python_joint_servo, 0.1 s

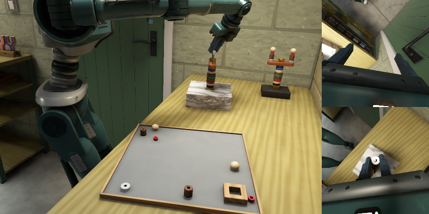R joints 94 1 -99 35 -47 85 -86, 573 30 223, -24 48 -84, 89 45 0, 21. L joints -5 111 21 122 115 -91 37, 330 350 305, 0 0 -100, 0 100 0, 110. Torso joints 459. Base. Camera 220 -1041 436, 11 91 -40, 99 -12 1
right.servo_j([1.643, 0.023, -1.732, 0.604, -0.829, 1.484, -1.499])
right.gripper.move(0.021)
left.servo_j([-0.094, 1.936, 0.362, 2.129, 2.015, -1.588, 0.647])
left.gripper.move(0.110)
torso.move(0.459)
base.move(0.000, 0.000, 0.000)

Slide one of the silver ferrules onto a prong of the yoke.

right.servo_j([1.634, 0.017, -1.756, 0.626, -0.858, 1.455, -1.486])
right.gripper.move(0.000)
